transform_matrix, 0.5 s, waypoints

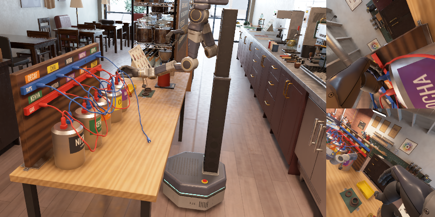R 287 -275 397, 37 30 -88, 78 41 47, 26, tips 15 26 124, 21 67 125, 4 67 125, -13 68 121, -27 70 109. L 572 208 228, 53 85 -6, -84 51 -19, 9, tips 10 -36 123, 22 -60 126, 3 -62 127, -14 -57 123, -28 -54 110. Base. Camera 49 1950 734, 11 -92 -37, -99 -14 4
right matrix: -0.500 0.783 0.369 0.287 0.861 0.407 0.304 -0.275 0.088 0.470 -0.878 0.397; gripper: 0.026; thumb: 0.015 0.026 0.124; index: 0.021 0.067 0.125; middle: 0.004 0.067 0.125; ring: -0.013 0.068 0.121; little: -0.027 0.070 0.109
left matrix: 0.127 -0.838 0.530 0.572 -0.148 0.512 0.846 0.208 -0.981 -0.186 -0.059 0.228; gripper: 0.009; thumb: 0.010 -0.036 0.123; index: 0.022 -0.060 0.126; middle: 0.003 -0.062 0.127; ring: -0.014 -0.057 0.123; little: -0.028 -0.054 0.110
base: 0.000 0.000 0.000

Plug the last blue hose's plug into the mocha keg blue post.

right matrix: -0.500 0.784 0.367 0.290 0.861 0.408 0.303 -0.274 0.088 0.467 -0.880 0.397; index: 0.021 0.068 0.125; ring: -0.013 0.069 0.121
left matrix: 0.121 -0.844 0.523 0.572 -0.148 0.506 0.850 0.209 -0.982 -0.180 -0.064 0.228; gripper: 0.000; thumb: 0.021 -0.081 0.095; index: 0.019 -0.031 0.112; middle: 0.005 -0.043 0.117; ring: -0.012 -0.047 0.119
